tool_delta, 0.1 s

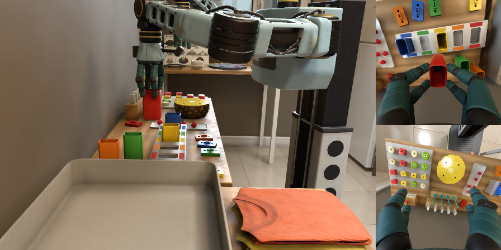R -23 82 1388, 0 100 0, 16 0 -99, 112, tips 19 -66 131, 19 66 131, -19 66 131, -19 -66 131. L -101 182 920, -1 100 0, -16 0 -99, 27, tips 19 21 130, 19 -22 131, -19 -22 131, -19 21 131. Base. Camera 367, 0 29 96, 100 -1 0

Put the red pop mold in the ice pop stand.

R500500500500500500500t500500500i500500500m500500500r500500500 L541569494500502492485t500490497i500516494m500516495r500485495 B500500500
